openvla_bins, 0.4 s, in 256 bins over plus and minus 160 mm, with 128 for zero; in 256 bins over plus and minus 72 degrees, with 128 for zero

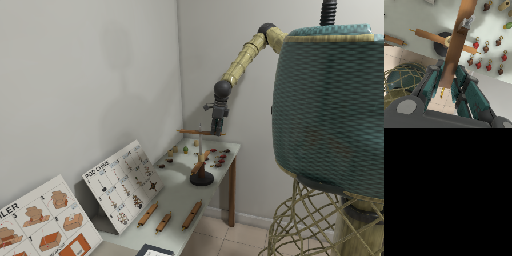R 128 14 1443, -10 89 45, 32 -40 86, 25. Base. Camera 803, -4 -94 -33

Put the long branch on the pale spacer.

130 182 147 128 128 128 0 128 128 128
